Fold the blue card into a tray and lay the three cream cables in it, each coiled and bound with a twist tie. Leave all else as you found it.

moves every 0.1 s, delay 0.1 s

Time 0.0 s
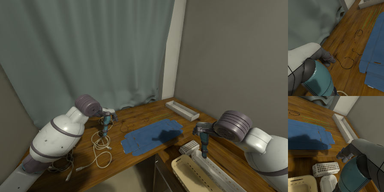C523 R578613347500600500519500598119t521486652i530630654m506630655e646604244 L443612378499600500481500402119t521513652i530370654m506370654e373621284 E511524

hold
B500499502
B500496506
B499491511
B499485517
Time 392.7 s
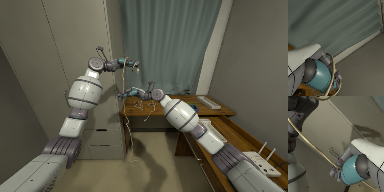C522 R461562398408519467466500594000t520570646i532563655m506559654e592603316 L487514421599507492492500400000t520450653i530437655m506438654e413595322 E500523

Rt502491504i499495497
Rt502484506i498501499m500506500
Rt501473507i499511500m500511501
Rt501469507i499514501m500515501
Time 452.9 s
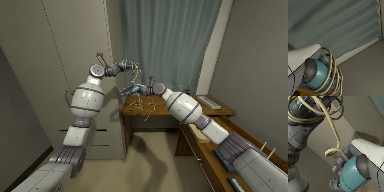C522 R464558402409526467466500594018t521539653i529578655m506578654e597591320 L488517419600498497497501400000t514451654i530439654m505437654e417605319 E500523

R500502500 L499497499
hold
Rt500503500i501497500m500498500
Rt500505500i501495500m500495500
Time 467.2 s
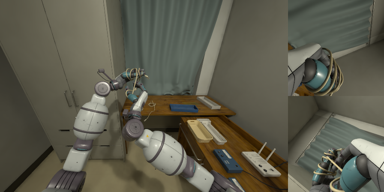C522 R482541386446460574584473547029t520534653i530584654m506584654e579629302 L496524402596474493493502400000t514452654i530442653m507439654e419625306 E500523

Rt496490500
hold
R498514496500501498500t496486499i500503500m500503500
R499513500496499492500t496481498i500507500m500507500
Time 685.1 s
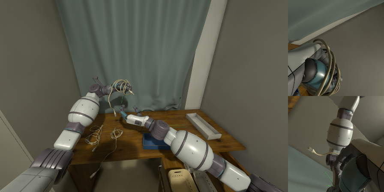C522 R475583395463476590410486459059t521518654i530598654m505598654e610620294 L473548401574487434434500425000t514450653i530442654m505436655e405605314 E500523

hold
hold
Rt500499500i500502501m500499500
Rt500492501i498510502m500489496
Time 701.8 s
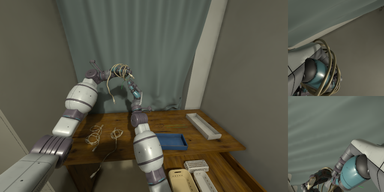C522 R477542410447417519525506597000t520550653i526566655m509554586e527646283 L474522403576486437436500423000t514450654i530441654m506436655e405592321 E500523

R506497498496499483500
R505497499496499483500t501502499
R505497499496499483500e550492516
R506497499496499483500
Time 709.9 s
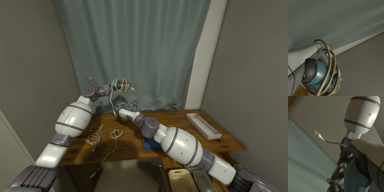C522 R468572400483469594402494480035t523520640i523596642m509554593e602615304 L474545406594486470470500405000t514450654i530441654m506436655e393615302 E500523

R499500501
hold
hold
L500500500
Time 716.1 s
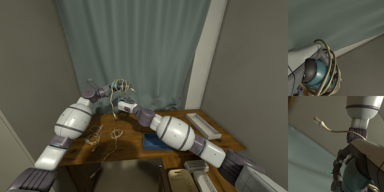C522 R464571414481480596403488478000t524549634i532562635m509554585e596607312 L474547406595486472472500404000t514450654i530441654m506436655e393616301 E500523

Rm500500496
Rm500500497
Rm500501497
hold
Rm500502499
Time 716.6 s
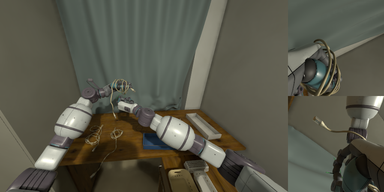C522 R464571414481480596403488478000t524549634i532562635m509554580e596607312 L474547406595486472472500404000t514450654i530441654m506436655e393616301 E500523

Rm500501499
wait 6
R505499500
R511497501
R514495502
R514495502
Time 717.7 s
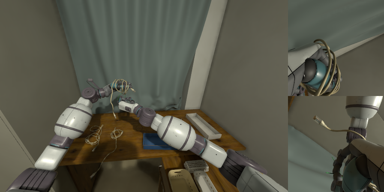C522 R466571414481480596403488478000t524549634i532562635m509555578e598607311 L474547406595486472472500404000t514450654i530441654m506436655e393616301 E500523

R513494502
R512493502
R512492502
R511493502
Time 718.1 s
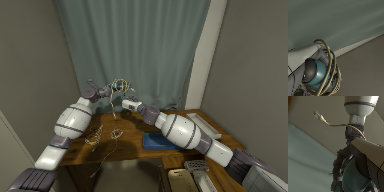C522 R471568415481480596403488478000t524549634i532562635m509555578e602604311 L474547406595486472472500404000t514450654i530441654m506436655e393616301 E500523

R507495501
hold
hold
hold
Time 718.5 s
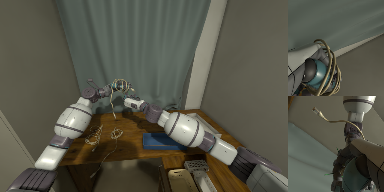C522 R474566415481480596403488478000t524549634i532562635m509555578e605602311 L474547406595486472472500404000t514450654i530441654m506436655e393616301 E500523

R497502500
R494505499
R492506498
R492506498
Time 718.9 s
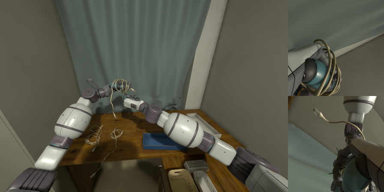C522 R473567415481480596403488478000t524549634i532562635m509555578e604603311 L474547406595486472472500404000t514450654i530441654m506436655e393616301 E500523

R492506499
R492506499
R495503499t500502497i497498497m500500503
Rt500487502i496515501m500500507
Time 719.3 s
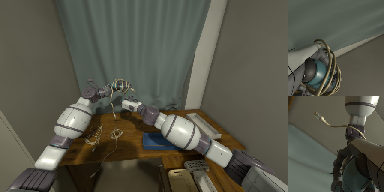C522 R470570414481480596403488478000t524549634i532562635m509555578e601605311 L474547406595486472472500404000t514450654i530441654m506436655e393616301 E500523

Rt500476502i495528502m500499513
Rt501475503i495529503
Rt500484501
Rt500494500m499500503
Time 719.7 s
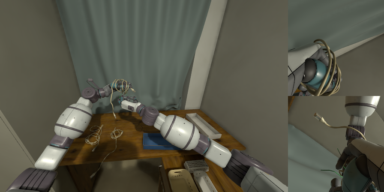C522 R469570414481480596403488478014t524533635i527581636m509554588e601606311 L474547406595486472472500404000t514450654i530441654m506436655e393616301 E500523

hold
Rt500500499m500500501
hold
hold
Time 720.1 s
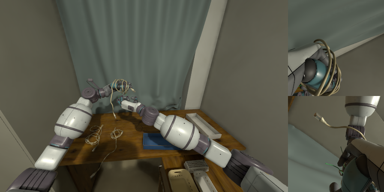C522 R469570414481480596403488478031t524523636i524593637m508554593e601606311 L474547406595486472472500404000t514450654i530441654m506436655e393616301 E500523

hold
R500500499
R500501497
R499501496
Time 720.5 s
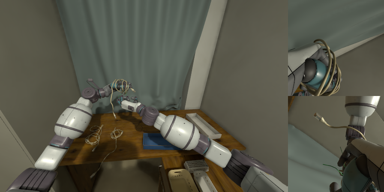C522 R469570414481480596403488478030t524523635i524593637m509554593e601606311 L474547406595486472472500404000t514450654i530441654m506436655e393616301 E500523

R499502494
R499502493
R499502492
R499501492
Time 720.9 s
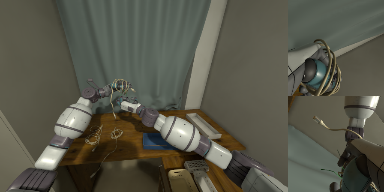C522 R469570412481480596403488478030t524523635i524593637m509554593e601607310 L474547406595486472472500404000t514450654i530441654m506436655e393616301 E500523

R499502493
R498503494
R497502495e501499500
R497502496e500498501
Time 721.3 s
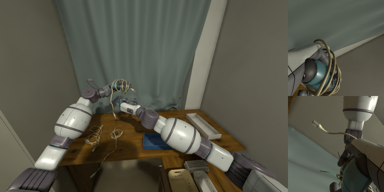C522 R468571409481480596403488478030t524523635i524593637m509554593e601608309 L474547406595486472472500404000t514450654i530441654m506436655e393616301 E500523

R497502497e499500500
R496503497e497503500
R496502497e497503500
R496502497e497503500
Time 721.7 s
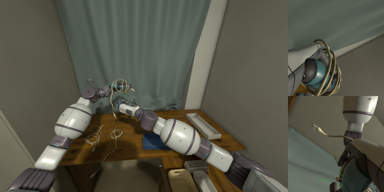C522 R467572407481480596403488478030t524523635i524593637m509554593e601608309 L474547406595486472472500404000t514450654i530441654m506436655e393616301 E500523

R496502497e497503499
R497502497e497503499
R498501498
hold
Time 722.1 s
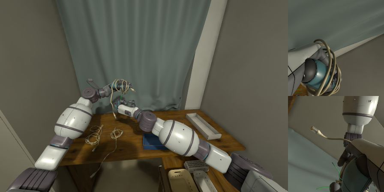C522 R466573406481480596403488478030t524523635i524593637m509554593e600609309 L474547406595486472472500404000t514450654i530441654m506436655e393616301 E500523

hold
hold
hold
hold
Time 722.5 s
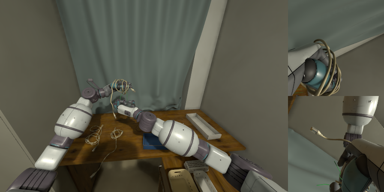C522 R465573406481480596403488478030t524523635i524593637m509554593e600610309 L474547406595486472472500404000t514450654i530441654m506436655e393616301 E500523

hold
hold
hold
hold
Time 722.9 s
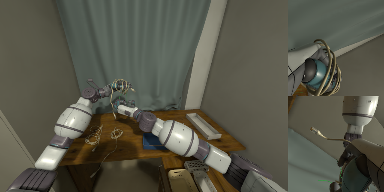C522 R465573406481480596403488478030t524523635i524593637m509554593e600610309 L474547406595486472472500404000t514450654i530441654m506436655e393616301 E500523

hold
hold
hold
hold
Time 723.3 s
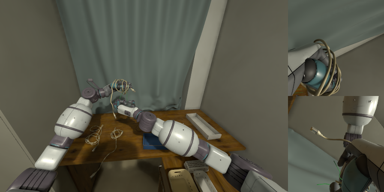C522 R465573406481480596403488478030t524523635i524593637m509554593e600610309 L474547406595486472472500404000t514450654i530441654m506436655e393616301 E500523

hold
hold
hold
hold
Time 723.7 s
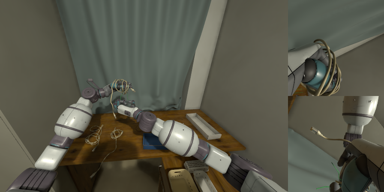C522 R465573406481480596403488478030t524523635i524593637m509554593e600610309 L474547406595486472472500404000t514450654i530441654m506436655e393616301 E500523

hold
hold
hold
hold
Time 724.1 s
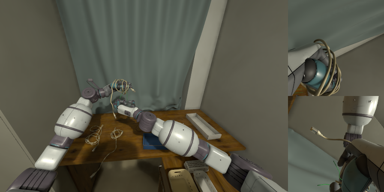C522 R465573406481480596403488478030t524523635i524593637m509554593e600610309 L474547406595486472472500404000t514450654i530441654m506436655e393616301 E500523

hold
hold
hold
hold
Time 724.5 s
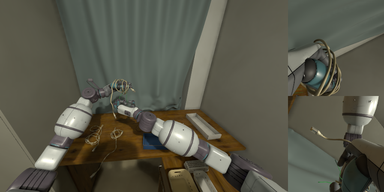C522 R465573406481480596403488478030t524523635i524593637m509554593e600610309 L474547406595486472472500404000t514450654i530441654m506436655e393616301 E500523

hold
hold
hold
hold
